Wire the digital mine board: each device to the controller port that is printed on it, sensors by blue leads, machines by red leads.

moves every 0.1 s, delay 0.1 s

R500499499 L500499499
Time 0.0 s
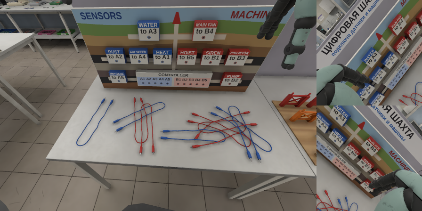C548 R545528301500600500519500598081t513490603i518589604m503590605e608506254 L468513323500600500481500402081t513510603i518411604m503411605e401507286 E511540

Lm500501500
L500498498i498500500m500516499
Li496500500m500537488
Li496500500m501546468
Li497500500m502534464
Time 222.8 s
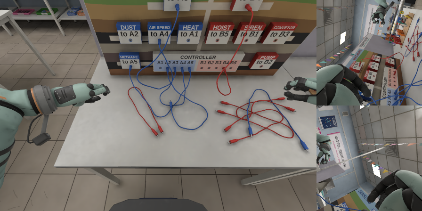C554 R577565305432550554439421497007t515526590i515554591m505536562e627517227 L464578312532574560415550485007t514474591i515446592m505464562e391604246 E500541

L559519508495491515500e548495559
L558521509495492515500e557495552
L558522509495492515500e562495542
L556527508494492514500e563497530
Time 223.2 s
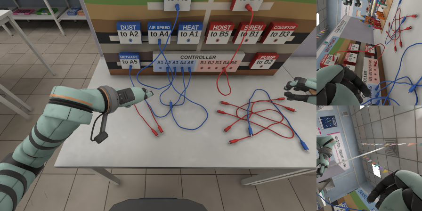C554 R577565305432550554439421497007t515526590i515554591m505536562e627517227 L493589316503583555408524469007t514474591i515446592m505464562e417602275 E500541

L552531507494492513500
L545537506495493511500
L536541505496495508500
L521538503497497505500
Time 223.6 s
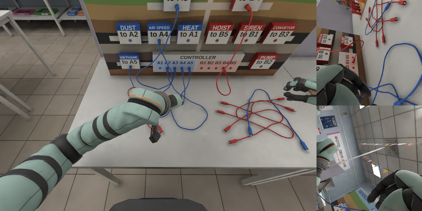C554 R577565305432550554439421497007t515526590i515554591m505536562e626517227 L512603320483586548410506458007t514474591i515446592m505464562e435602280 E500541

L509529500
L502516499
hold
hold
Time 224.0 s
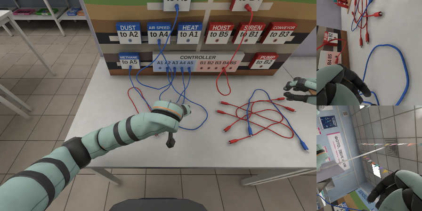C554 R577565305432550554439421497007t515526590i515554591m505536562e626517227 L518616320478586545411500455007t514474591i515446592m505464562e440604278 E500541

hold
hold
hold
L498498499
hold
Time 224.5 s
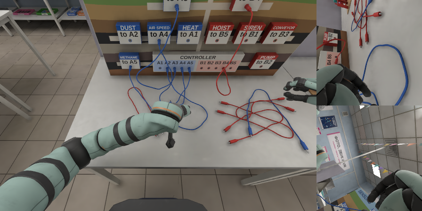C554 R577565305432550554439421497007t515526590i515554591m505536562e626517227 L518616320478586545411500455007t514474591i515446592m505464562e439604278 E500541

hold
hold
L500512500
L501525500
L500525500
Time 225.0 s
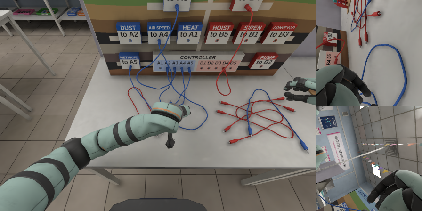C554 R577565305432550554439421496007t515526590i515554591m505536562e626517227 L518620321478586545411500455007t514474591i515446592m505464562e438606277 E500541

L500520499
L500516499
L499512499t500498500i500503500
L499506499t500496500i500505500
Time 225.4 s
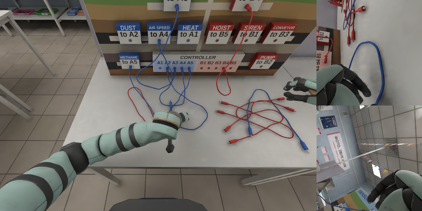C554 R577565305432550554439421497007t515526590i515554591m505536562e626517227 L518628321478586545411500455007t514474591i515446592m505464562e437607275 E500541

hold
Li501505500
Lt501498500i501505500
Lt501498500
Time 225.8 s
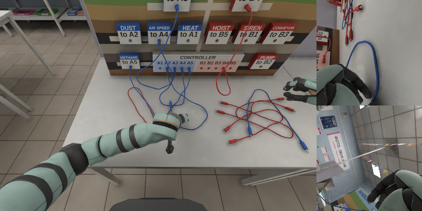C554 R577565305432550554439421496007t515526590i515554591m505536562e626518227 L518630321478586545411501455002t514471591i515450591m505464562e437608275 E500541

Lt500497500i500504501
Li500504501
Lt500496500
Lt501496500i501504500
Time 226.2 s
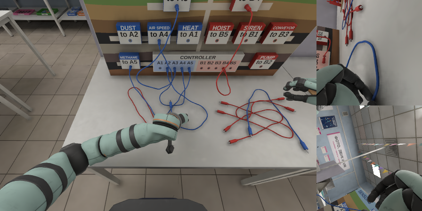C554 R577565305432550554439421496007t515526590i515554591m505536562e626518227 L518630321478586545411501455000t514469591i516455591m505464562e437608275 E500541

Lt501496500i501504500
Lt501495499
Lt501497498i500503499
Lt501494496i501506496m500500498
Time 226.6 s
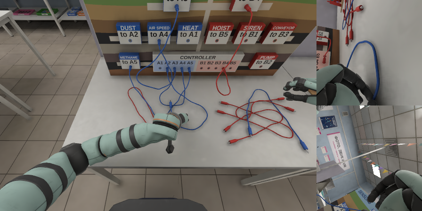C554 R577565305432550554439421496007t515526590i515554591m505536562e626518227 L518630321478586545411501455000t514467591i516455592m505464562e437608275 E500541

Lt502490494i502510494m500500497
hold
L499500498m500500497
L501494495
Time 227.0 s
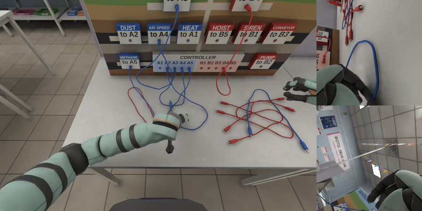C554 R577565305432550554439421496007t515526590i515554591m505536562e626518227 L518630321478586545411501455000t514467590i516455591m506464559e437608275 E500541

L504487489m500500497
L508484479t502491495i502508496e511502498
L512486471t501494497i501505498m500500497e515505495
L512494471t501495497
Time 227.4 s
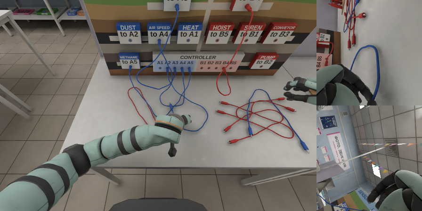C554 R577565305432550554439421497007t515526590i515554591m505536562e626517227 L521625314478586545410500455000t514467591i516456592m506464556e442609273 E500541

L511501474
L509504479m500499499
L506505485t501495497i501504498
L503503491t501503506i499496506m500500501
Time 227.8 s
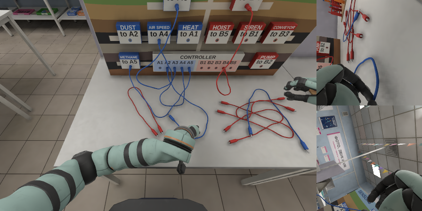C554 R577565305432550554439421496007t515526590i515554591m505536562e626517227 L526625305478586545411500455000t514468591i516456592m506463554e445612269 E500541

Lt500525514i497474514m500500505
Lt500537512i497458511m500501508
Lt499535505
Lt500524498i500480497
